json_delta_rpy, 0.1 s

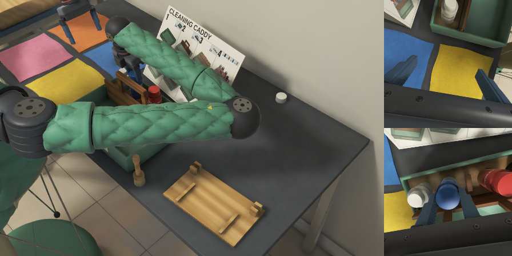R 549 -201 954, 17 -4 -98, -25 -97 0, 40. L 585 38 1024, -9 -39 -92, -98 22 0, 110. Base. Camera -372 -985 1929, 59 35 -72, 51 -86 0

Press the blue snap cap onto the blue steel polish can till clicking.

{"right": {"position": {"x": 0.1, "y": -0.3, "z": 3.0}, "grip": 0.27}}
